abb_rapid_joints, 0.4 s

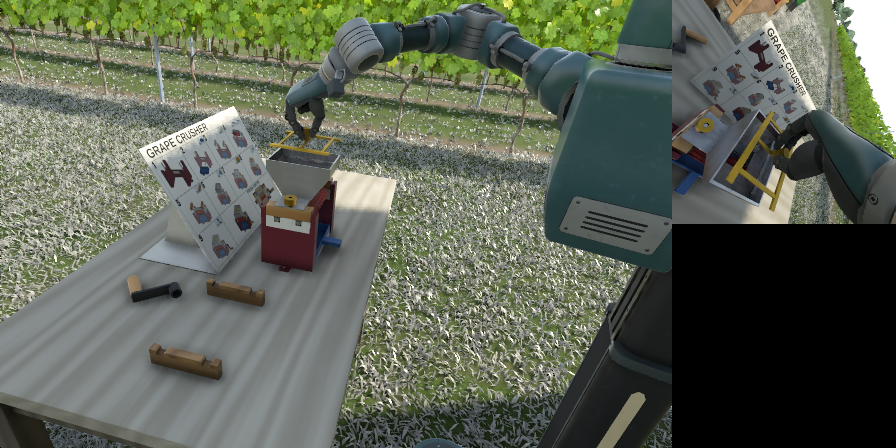R joints 107 38 -104 108 59 -77 52, 590 -103 1075, 11 -36 -93, 96 27 0, 7, tips 15 35 124, 24 56 126, 6 59 125, -10 42 56, -22 42 51. Torso joints 718. Base. Camera 145 640 1325, 38 -79 -48, -88 -47 8
MoveAbsJ [107.4,37.8,-103.9,107.7,59.2,-77.0,52.0], vmax, fine, tool0;
g_MoveTo 7.4;
Set_thumb [15.4,34.8,124.3];
Set_index [24.2,55.6,125.6];
Set_middle [6.1,58.8,125.3];
Set_ring [-10.4,42.4,55.9];
Set_little [-22.0,41.8,50.7];
Set_torso [717.6];
Set_base [0.0,0.0,0.0];

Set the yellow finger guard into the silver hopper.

MoveAbsJ [106.2,37.8,-104.4,108.0,57.3,-76.7,53.3], vmax, fine, tool0;
g_MoveTo 0.0;
Set_thumb [15.4,45.8,120.3];
Set_index [22.7,49.9,123.6];
Set_middle [5.7,52.9,123.2];
Set_ring [-10.6,42.6,55.8];
Set_little [-21.3,41.0,51.1];
Set_base [0.1,-0.1,0.0];
